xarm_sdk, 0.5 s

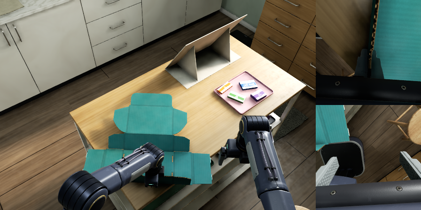R 418 -333 1042, 0 0 -100, 0 -100 0, 110. L 404 -28 883, 3 0 -100, 100 -1 3, 3. Base. Camera -53 -74 1928, 63 3 -77, 5 -100 0
right.set_servo_cartesian([417.6, -333.2, 1042.0, 179.9, -0.2, -0.3])
right.set_gripper_position(848)
left.set_servo_cartesian([404.3, -27.8, 882.8, 178.5, 0.0, 89.6])
left.set_gripper_position(20)
base.move(0.0, 0.0, 0.0)

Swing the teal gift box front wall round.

right.set_servo_cartesian([417.5, -333.2, 1042.0, 180.0, -0.2, -0.3])
right.set_gripper_position(850)
left.set_servo_cartesian([403.7, -27.6, 882.4, 180.1, 0.2, 89.9])
left.set_gripper_position(494)
base.move(0.1, -0.1, 0.0)
